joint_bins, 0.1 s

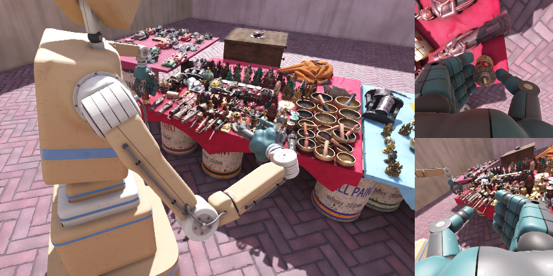R joints 33 24 87 101 -75 39, 612 -68 657, 16 98 -14, 92 -20 -34, 49, tips 0 -39 180, 43 36 183, 14 36 183, -14 36 183, -43 36 183. L joints 1 79 59 87 -74 -7, 353 778 492, -1 0 -100, -91 -41 1, 47, tips 0 41 180, 43 -32 184, 14 -32 184, -14 -32 184, -43 -32 184. Torso joints 189. Camera 80 -767 1207, 35 74 -57, 91 -41 4

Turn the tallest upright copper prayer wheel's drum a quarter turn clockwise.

128 128 128 128 128 128 81 128 128 128 128 128 128 128 128 128 128 128 128 128 128 128 128 128 128 128 128 128 99 128 132 128 128 124 128 128 123 128 128 124 128 128 123 128 128
